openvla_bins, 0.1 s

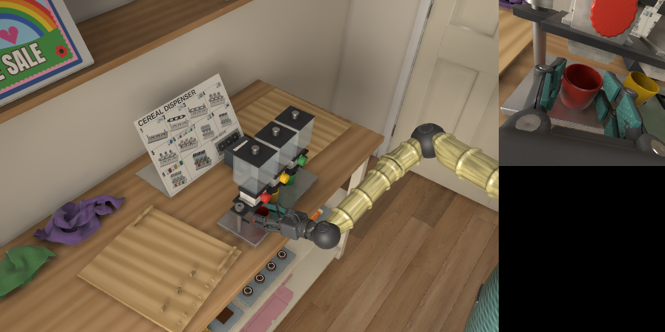R 50 162 1558, -79 -20 58, 59 -53 61, 54. Base. Camera 1229, 3 -74 -67

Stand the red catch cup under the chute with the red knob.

122 125 132 128 128 128 101 128 128 128
